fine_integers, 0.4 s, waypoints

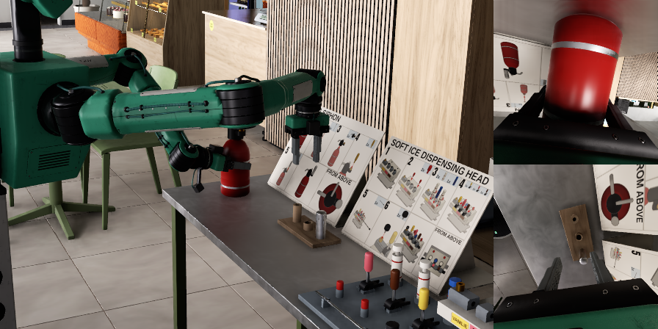R 657 -402 1014, 0 0 -100, 97 -23 0, 50. L 696 -29 901, 97 2 -26, -2 100 0, 89. Base. Camera -663 -1929 1624, 56 77 -30, 81 -59 1
65692,-40208,101418,24665,19432,-10,5002,69572,-2932,90145,-199,18327,207,8859,0,0,0

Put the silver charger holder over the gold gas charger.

65200,-47888,92222,22800,21629,-5,5002,69572,-2929,90150,-235,18324,187,7920,4,-9,-2
